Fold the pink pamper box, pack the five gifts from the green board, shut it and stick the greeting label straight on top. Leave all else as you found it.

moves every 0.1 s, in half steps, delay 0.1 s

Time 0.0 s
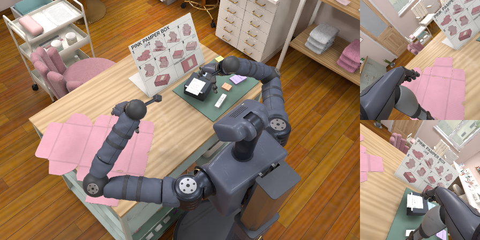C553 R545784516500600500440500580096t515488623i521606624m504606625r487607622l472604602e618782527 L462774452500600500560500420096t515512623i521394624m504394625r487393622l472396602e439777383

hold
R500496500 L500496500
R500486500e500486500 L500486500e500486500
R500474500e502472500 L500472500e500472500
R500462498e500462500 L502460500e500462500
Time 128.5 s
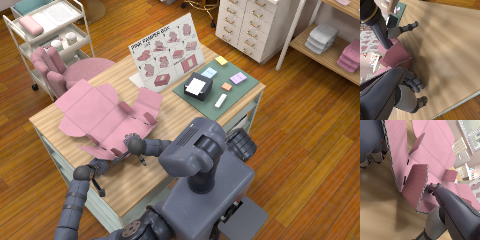C553 R464838451525597505443511581096t515467610i521626610m504627611r487627608l470622587e542814442 L424840424465592517435490425017t515469625i521438625m504438626r487437622l472435610e419791320

R506498496
hold
hold
hold
L498500498514500491500t500494500i500505500m500506500r500505500l499503501
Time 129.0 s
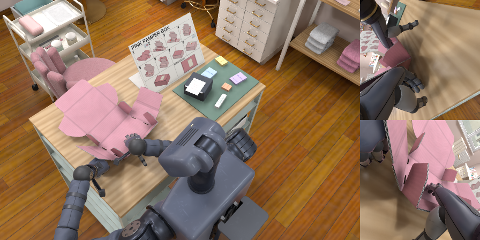C553 R465838450525597505443511581096t515467610i521626610m504627611r487627608l470622587e542814442 L424839424465592517435490425017t515469625i521438625m504438626r487437622l473435609e419791320

L496500494525500483500
L494502488529500479500i500506500m500506500r500505500l500504500
L494502490529500481500t500495500i500506500m500506500r500505500l500506500
L496502496518500489500t500495500i500506500m500506500r500505500l500506500
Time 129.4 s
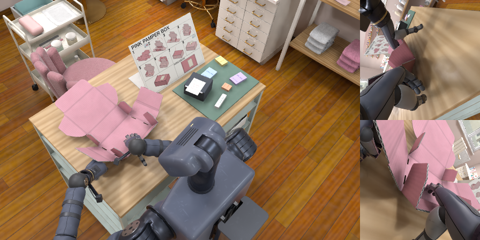C553 R465838450525597505443511581096t515467610i521626610m504627611r487627608l470622587e542814442 L424840423475592531434508425006t515464625i521442626m504443626r487442622l472438609e420792313

L498500500506500496500t500495500i500506500r500506500l500505500
Lt500495499i500504499m500503499l501505500
L500502500502500502500t502482492i499511495m501506497
L500506500506498508500t504472487i498516493m501508496l500502500
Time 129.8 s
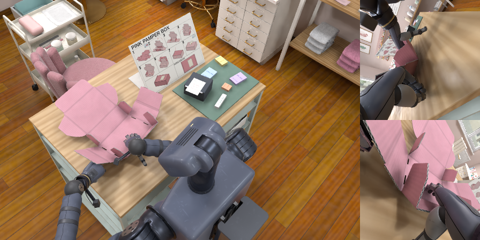C553 R465838451525597505443511581096t515467610i521626610m504627611r487627608l470622587e542814442 L423840423480590539435518426000t515459625i521448626m504450625r487448622l472446610e421792309

L500510500513496516500t503475488
L502514500515496519500t502485494i500511496m500504498
L502512500515496517500t502495498i504506498m500501499
L500506500510498510500t501501499i504503499m500499500
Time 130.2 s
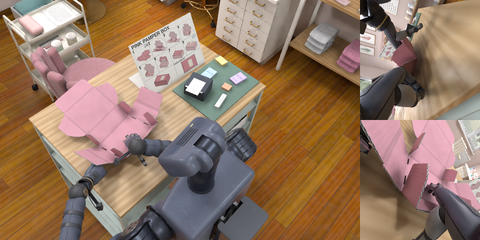C553 R465838450526597505443511581096t515467610i521626610m504627611r487627608l470622587e542814442 L423842423470584545435517426000t513455623i518447626m504451625r487449622l472447609e423794307

hold
hold
hold
L500506498m500501500
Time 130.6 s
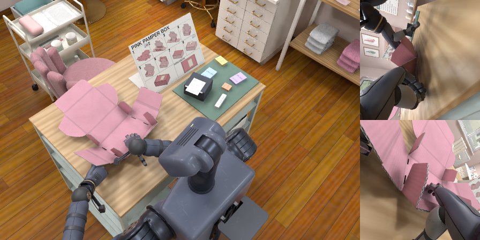C553 R465838450525597505443511581096t515467610i521626610m504627611r487627608l470622587e542814442 L423842424466580549435518426000t514458623i522448626m504450625r487449622l472447609e425795305

L500512498t500498500
L500518498
L500522498t501497500
L498528496496500500500
L498534496
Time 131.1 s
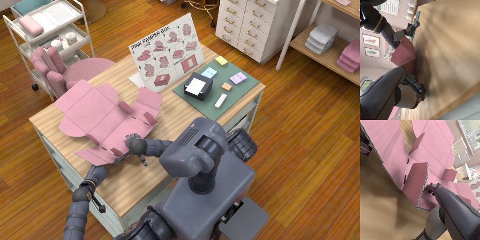C553 R465838450525597505443511581096t515467610i521626610m504627611r487627608l470622587e542814442 L423842424466580550435519426000t514458624i521449625m504450625r487449622l472447609e425796305

L498540496i500501500
L496544496
L496548496
L496552496t501497498
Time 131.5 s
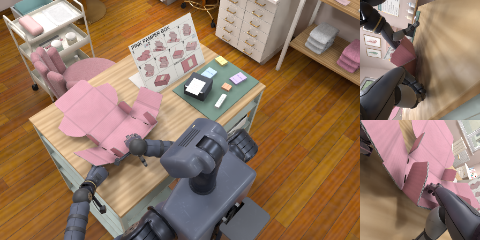C553 R466838450525597505443511581096t515467610i521626610m504627611r487627608l470622587e542814442 L423842424466579551435520427000t514459624i521451625m504450625r487449622l472447609e425796305

Li501499500
L494552494
Lt501496499
L494552494t501497499i501498501
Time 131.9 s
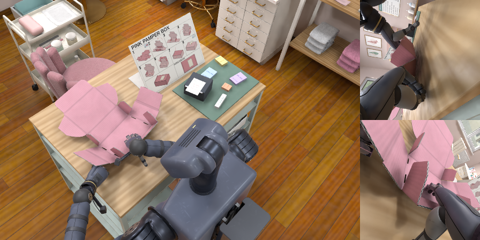C553 R466838450525597505443511581096t515467610i521626610m504627611r487627608l470622587e542814442 L423842424466578552435520427000t514460623i521451624m504451625r487449622l472447609e425796305

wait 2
L494554494
Li501497501
L494556494t501497499
hold
Li502497501
hold
L494558494
Lt500497499
Li501496502
Lt500498499
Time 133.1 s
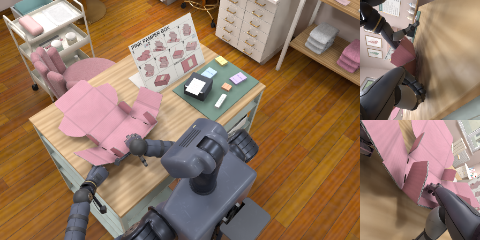C553 R466838450525597505443511581096t515467610i521626610m504627611r487627608l470622587e542814442 L423842424466578552435520427000t513460623i521452624m504451625r487449622l472447609e425796306

hold
hold
L496528496494500500500t501498499i502494502m500499500r500499500l500499500
L500504500500500500500t501504499i502489502m500494500r500495500l500495500
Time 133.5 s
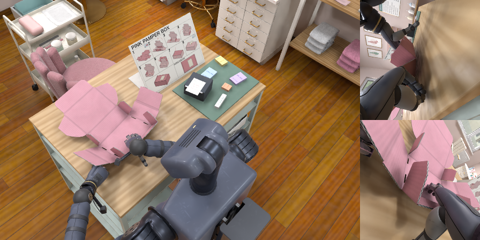C553 R466838450525597505443511581096t515467610i521626610m504627611r487627608l470622587e542814442 L423842424465578552435520427000t513461623i521450625m504450625r487449622l472447609e425796305

R496500502 L502500504t500510501i502483503m500490501r500492500l500493500
R502494498 Lt500512501i502484502m500488501r500492500l500491500
R506494498498500498500 L504500500t500508501i501488500m500492500r500492500l500493500
R506496498 Lt501503500i499496498r500495500l500495500
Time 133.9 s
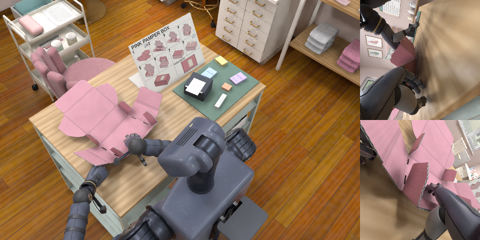C553 R465837450526597505443511581096t515467610i521626610m504627611r487627608l470622587e542814442 L424842424466578552435521427018t513470624i523436627m504439626r487441622l472439609e425796305

Lt501500500i499500499
Lt501499500i499502500
Lt501498501
Lt501498501i500502500
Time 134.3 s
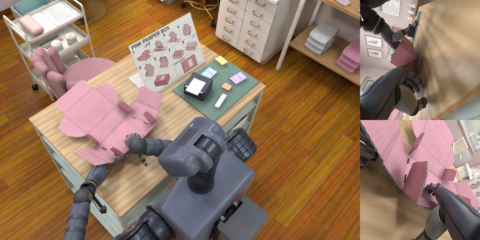C553 R466837450526596504443513581096t515467610i521626610m504627611r487627608l470622587e542814442 L424842424466578552435520427020t514471624i522435626m504437625r487437622l472435609e425796305

Li500505500m500504500r500505500l500505500
Lt501496500i500506500m500505500l500506500
Lt501495500i499506500m500505500r500506500l500506500
Lt501495500i499507499m500505500r500506500l501506500
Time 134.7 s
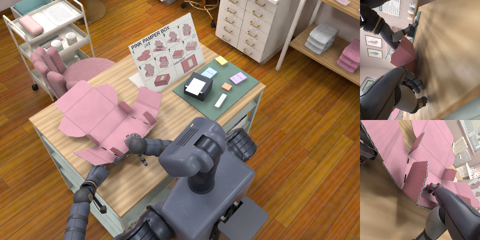C553 R466837450526596504443513581096t515467610i521626610m504627611r487627608l470622587e542814442 L424842424466578552435520427011t514467624i521441626m504442625r487442622l472441609e425796305

Lt501496500i500507499m500505500r500506500l501506500
Lt501495500i500506500m500505500r500506500
Lt500495500i500504500m500505500
Lt500495500
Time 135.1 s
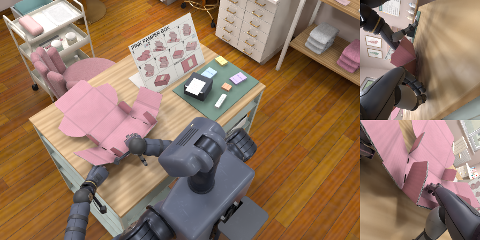C553 R466837450527596504443513581096t515467610i521626610m504627611r487627608l470622587e542814442 L424842424466578552435520427000t515463624i521447626m504447625r487448622l473446610e425796305

Lt500495500
Lt501495498i500504499m500502499
Lt502481492i499511495m500505497
Lt503476489i499514494m501506497
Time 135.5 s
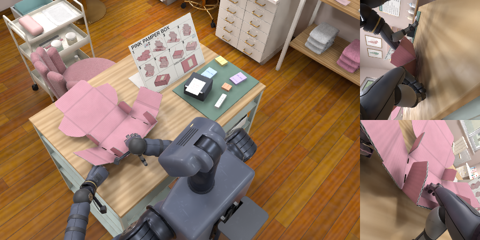C553 R466837450526596504443513581096t515467610i521626610m504627611r487627608l470622587e542814442 L424842424466578552435520427000t515459624i521449626m504450625r487449622l473447609e425796305

L500500500t502486495i499509497m501503499
Lt501497499i499504499m500501500
Lt500501500i498502499m499500500
Li499502499
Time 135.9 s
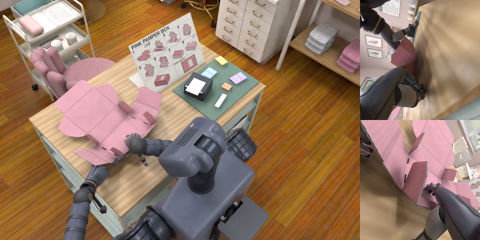C553 R466837450526596504443513581096t515467610i521626610m504627611r487627608l470622587e542814442 L424842424466578552435520427000t515457624i522449626m504451625r487449622l473447609e425796305

hold
L500502500m501500500
L500506500
L500512500
L500518500
L500524500
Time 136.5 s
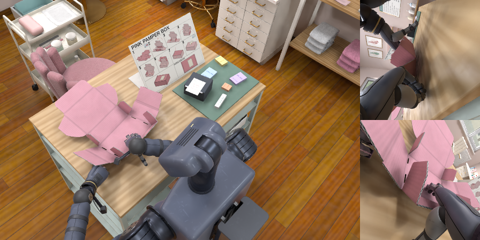C553 R466837450526596504443512581096t515467610i521626610m504627611r487627608l470622587e542814442 L424842424466578553435521427000t514459624i521449625m504450625r487449622l473447609e425796305

L498528500
L498534498
L496540498
L496544498
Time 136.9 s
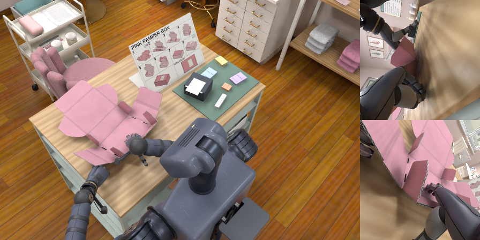C553 R466837449526596504443512581096t515467610i521626610m504627611r487627608l470622587e542814442 L424842425465577554435522427000t514460624i521451625m505450625r487449622l473447609e426796305

L496548498i501499500
L496550498t501497499
hold
Lt501497498i501498501
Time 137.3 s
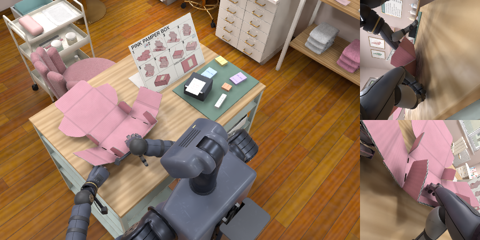C553 R467837449526596504443512581096t515467610i521626610m504627611r487627608l470622587e542814442 L424842425465576555435523428000t514460624i521452624m505450625r487449622l473447609e426796305

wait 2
Lt501497499
L494552496
L494554496
Li502497501
hold
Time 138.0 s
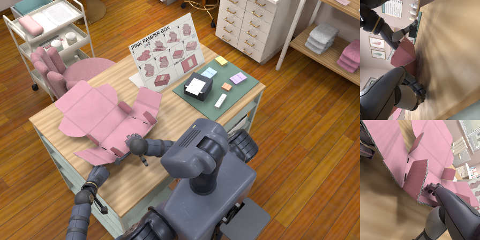C553 R467837449526596504443512581096t515467610i521626610m504627611r487627608l470622587e542814442 L424842425465576555435523428000t513461623i521452624m505450625r487449622l473447609e426796305

L494556496
Lt500497499
Li501496502
L494554494
Lt501498499
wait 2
L489534476492500500500t501500499i502493502m499498500r500497500l499498500
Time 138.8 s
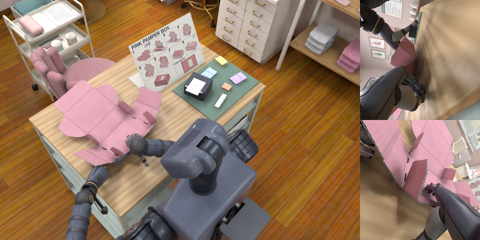C553 R467837449526596504443512581096t515467610i521626610m504627611r487627608l470622587e542814442 L424842425465576555435523428000t513462623i521452624m505450625r487449622l473447609e426796305

L482512459496500500500t500512501i502481504m499487502r500491500l499491501
L484490451t500524501i502478501m500476501r500475500l498477501
R500500500500498500500 L486468446502500500500t500526501i501481499m500474500r500473500l500478500
R508500506496490504500 L482446441t501518500i499484498m500483499
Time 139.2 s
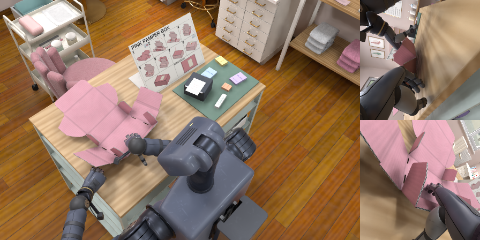C553 R466837450527596504442513581096t515467610i521626610m504627611r487627608l470622587e542814442 L420839415465576555435523428039t514481624i523427627m504429626r487427622l471427611e424790295

R515502515494482506500 L478436435t501508500m500491499l501490499
R517504521492478506500 L478420455498500500500t501502500i499497499l501494499
R515506521490478506500 L481410483496500496500t501499500
R515508521490480504500 L485418515486500489500
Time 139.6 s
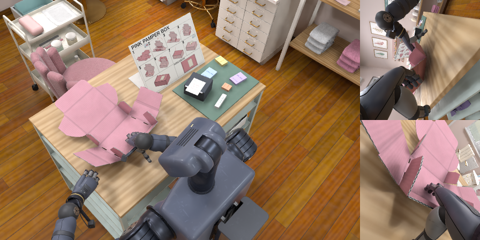C553 R468838453522597503432514572096t515467610i521626610m504627611r487627608l470622587e548814445 L416824405465576555435523427055t514489624i522418626m504420625r487419622l472418609e422779286

R515506521492478504500 L485434539477500481500
R515506521490478506500 L486448551473500477500i499501499
R515506521490478506500 L488460554471498475500
R515506521492478506500 L488464554471498477500t500499501i500501500
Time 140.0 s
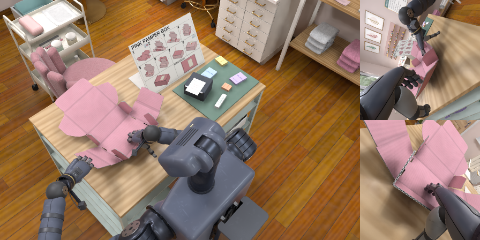C553 R471839458518598499420516558096t515467610i521626610m504627611r487627608l470622587e558813449 L414811413478589541438520424053t515488624i521419625m504420625r487419622l473417609e416776296

R515504521492480506500 L488466554471498477500
R517504519490480506500 L490466554471498477500
R517508519490478506500 L490466558473500477500
R515514519492480506500 L493472572475498481500
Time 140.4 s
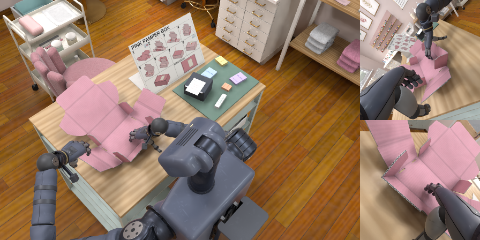C553 R475840462514599495411515543096t515467610i521626610m504627611r487627608l470622587e566810453 L412803425494598520442513419052t515487625i521420625m504420625r487419622l473417609e410775318

R511518518492484504500 L497484586478496489500
R506512512494490502500 L506498598488496500500
R504504504 L512512602496496510500
L514520602501498514500e527482593
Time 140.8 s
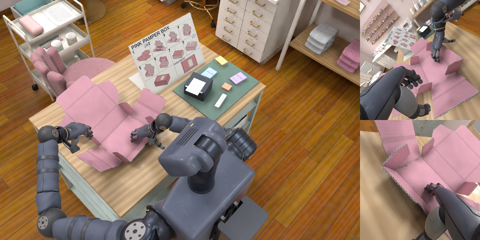C553 R476842465512599492406514532096t515467610i521626610m504627611r487627608l470622587e571808456 L412801444500600506445506417052t515487625i521420625m504420625r487419622l473417609e411770344

L512520600503498514500
L509516580502496512500
R500502500500500500500m500499501 L506512554502498508500
L501506526502498506500
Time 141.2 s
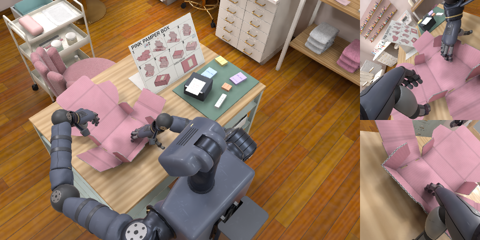C553 R477842465512599492406514533096t515467610i521626610m505627611r487627608l470622587e572808456 L415805463492600506446501416052t515487625i521420625m504420625r487419622l473417609e418766364

Rm499498501
hold
Rm499498501
hold
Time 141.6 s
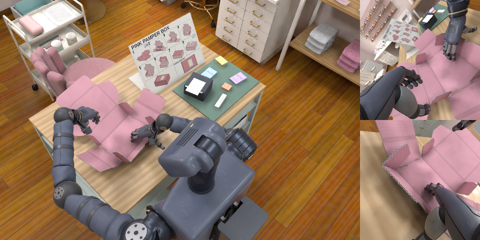C553 R476842465511599492406513533096t515467610i521626610m504627611r487627608l470622587e572808456 L414805465490599506447500415052t515487625i521420625m504420625r487419622l473417609e419765367

L502500502
Rm500498502 Lt500501500i499498500m500501500
Lt500506500i498492501m500510497r500506498l500501500
Lt500515501i496483501m501529479r501523488l502517498
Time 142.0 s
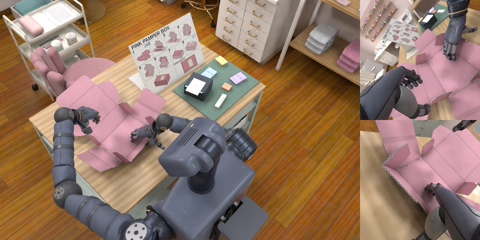C553 R476842465511599492406513533096t515467610i521626610m504627611r487627608l470622587e572808456 L415805465490599507447500415053t515487625i521419626m504420625r487419622l473417609e420765367

Lt500521499i495479498m502534460r502539465l506539483
Lt500519498i496484497m502522461r502532452l506541461
Lm501508475r502515459l503525457
Lm500501488r501502479l500504472
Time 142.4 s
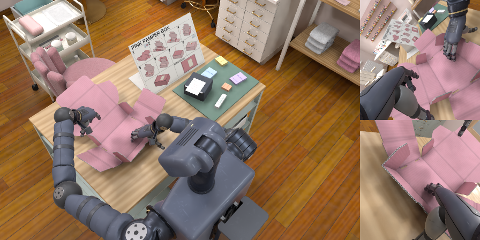C553 R476842465511599493406513533096t515467610i521626610m504627612r487627608l470622587e572808456 L415805465490599507447500415069t515510624i516396624m506455584r489460579l479461581e419765366

Lm500501494l500499488
Rm500497501 Lm500500496
R500506500 Ll501500498
R500510500 Ll501500498
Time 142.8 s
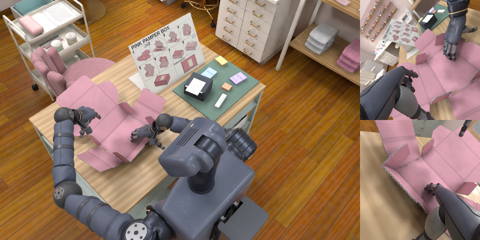C553 R476842465511599493406513533096t515467610i521626610m504627612r487627608l470622587e572808456 L415805465490599507447500415072t515512623i515394624m506456575r490460567l478462561e419765366

R502516500m499498501
R502520500 Ll500500499
R502524500
R502526500
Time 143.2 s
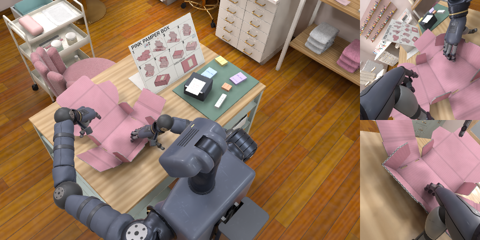C553 R476843465509599494406510533096t515467610i521626610m504626610r487627608l470622587e573808455 L415805465490599507447500415072t515512623i515394624m506456574r490460566l479461560e419765366

R502528500m500499503
hold
hold
Rm500499504
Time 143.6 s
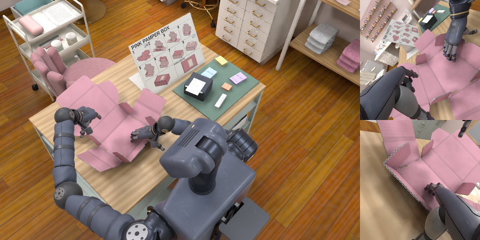C553 R476844465507600495406508533096t515467610i521626610m504626610r487627608l470622587e574809454 L415805465490599507447500415072t515512623i515394624m506456574r490460566l479461560e420765367

hold
Rm500499505 L496508504t500487502i500508502
R502528502 L494516504500502498500t500484501i499512502
R502532502m501500505 L494522504t500486498i500513501
R502534500 L494522504t500491493i500512494
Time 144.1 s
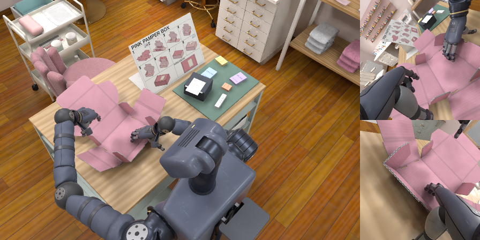C553 R476844465506600496406507533096t515467610i521626610m504626611r487627608l470622587e574809454 L415806464491599507446501416054t515499625i515404626m506456574r490460566l479461560e420766367

R502534500 L494522504498500500500t501490486i500511489
L494524504498502500500t501490485i501512483
R500536502 L494524506t501488489i501510488
L494524506t501488494i501510493
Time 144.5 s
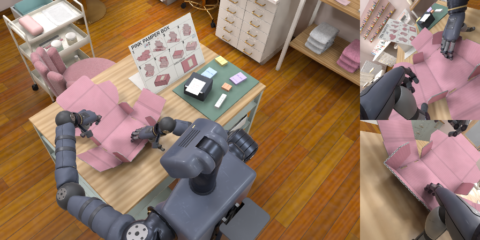C553 R476844465504600496406505533096t515467610i521626610m504626611r487627608l470622587e575809454 L415810464490599507445500416032t516486610i516421611m506456574r490460566l479461560e421768367

R502536500 L494524504498500498500i501509499
Rm500501503 L494524504t501497499i501505499
L494524506t500501500i501504500
L494524506500502498500t500501500i500502500
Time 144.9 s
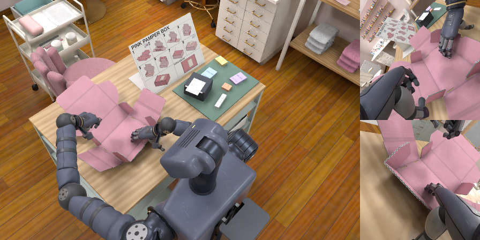C553 R476844465504600497406505533096t515467610i521626610m504627611r487627608l470622587e575809453 L415815464491599506445500416018t517476606i517431607m506456574r490460566l479461560e422770368

L494524506t500498500
L494524506t500499500i500502500
Rm501500504 L494524506498500500500t500495499i501506498m500500498r500499498l500499498
L494524504t500499500i500502500m501500500r500500499l500499500
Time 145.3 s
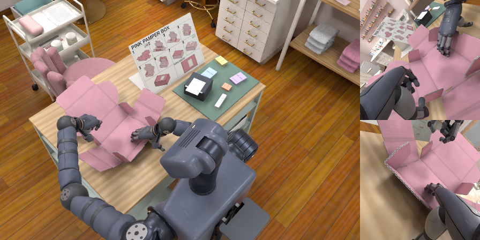C553 R476844465504600497406505533096t515467610i521626610m504627611r487627608l470622587e575809453 L415819464492599506444500417016t517475606i517433608m506456574r490460566l479461560e423771368

L494524504t500499500i500499500m500500501
L494524504m500500501r500500501l501500501
L494524506i500498500
L494524506
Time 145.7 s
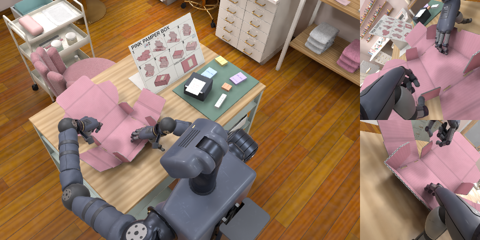C553 R476844465504600497406505533096t515467610i521626610m504627611r487627608l470622587e575809453 L415823464491599506444500417014t517474606i517433608m506456574r490460566l479460560e424773369

L496524506
L494524504
L494522504
L494518506
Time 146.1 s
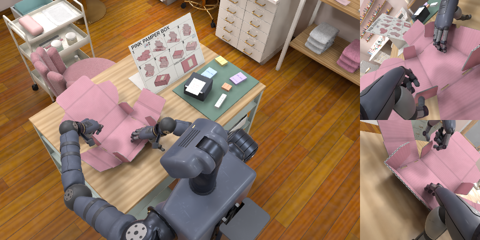C553 R476844465504600497406505533096t515467610i521626610m504627611r487627608l470622587e575809453 L415827464491599506444500417014t517474606i517433608m506456574r490460566l479460560e425775369

L494514506
hold
hold
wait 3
L492508506
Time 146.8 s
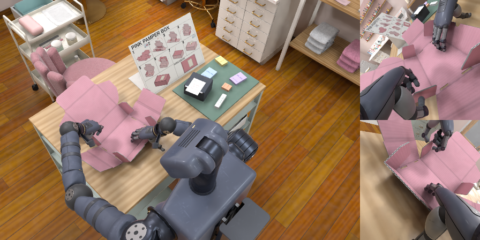C553 R476844465504600497406505533096t515467610i521626610m504627611r487627608l470622587e575809453 L415828464491599506444500417014t517474606i517433608m506456574r490460566l479460560e426775369

Rm501499504 L490510508
L490510508
hold
hold
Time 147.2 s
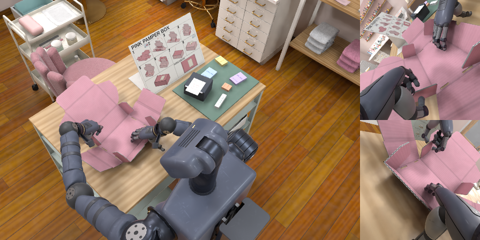C553 R476844465504600497406505533096t515467610i521626610m504627611r487627608l470622587e575809453 L414829465491599506444500417014t517474606i517433608m506456574r490460566l479460560e426775370

Li500501500
Lt500495500i500505500
hold
Li500505500
Li501505500
Lt501499500i501505500
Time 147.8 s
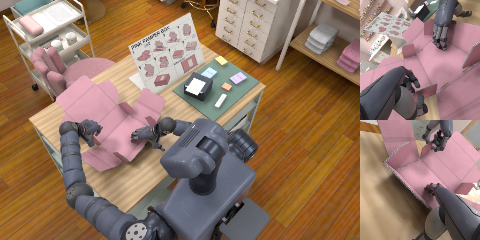C553 R476844465504600497406505533096t515467610i521626610m504627611r487627608l470622587e575809453 L414829465491599506444500417007t517469606i518438608m506456574r490460566l479460560e426775370

Lt501498500i501505500
Lt500497500i500505500
Lt500496500i500505500
Lt500496500i501505500
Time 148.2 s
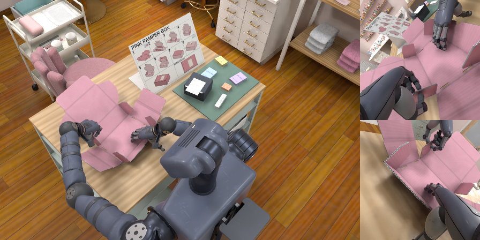C553 R476844465504600497406505533096t515467610i521626610m504627611r487627608l470622587e575809453 L414829465491599506444500417002t518467606i519443608m506456574r490460566l479460560e426775370

Lt500497500i501504500
Lt500499500
Lt500498498i500503498m500500499r500500499l500500499
Lt501494496i501506495m500500497r500500497l500500497
Lt501490494i502509493
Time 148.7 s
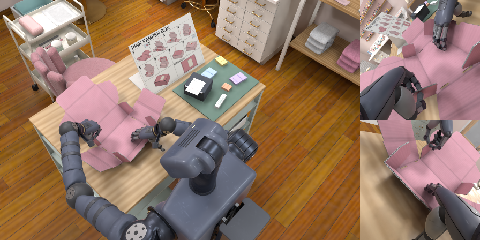C553 R476844465504600497406505533096t515467610i521626610m504627611r487627608l470622587e575809453 L414829465491599506444500417000t518464606i519448608m506456574r490460566l479460559e426775370

Lt501491495m500500497r500500497
Lt501490495i502510494m500500497r500500497l501500498
Rm500495505 Lm500500497l501500498
R502534500m500492506 Lm500500497r500500497l500500498
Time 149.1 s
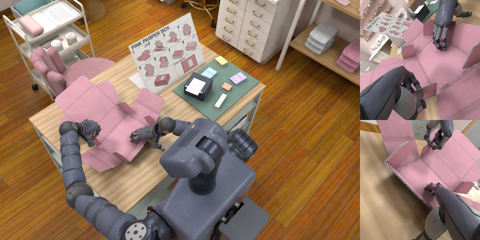C553 R476845465504600496406505533096t515467610i521626610m504632610r487627608l470622587e575809453 L414829465491599506444500417000t518463605i519449607m506456570r490460562l479460556e426775370

R502536500m500491506 Lm500500497r500500497l500500498
Rm500490506
R504536500m500490507 L504504502500494500500m500500497r500499497l500499498
R504536500m500489507 L516504499504486504500e479512465
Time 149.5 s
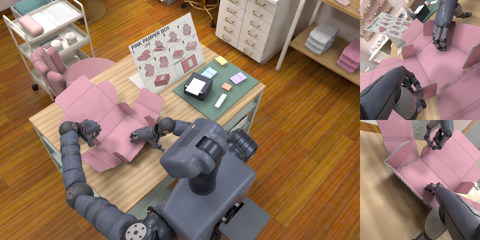C553 R476845465504600497406504533096t515467610i521626610m504631609r487627608l470622587e575809453 L414829465491599506445500417000t518463606i519449608m506456566r491460559l479460554e426775370

R504538498i500499500m500488508 L528506495506480506500
L534510493506478504500i502510493m500499498r499499499l500499498
R506538500m500487509 L536514497508474504500t501489494i502512492
R506540500i501500500m501486509 L534518499508470504500t502487493i503513491r499498499
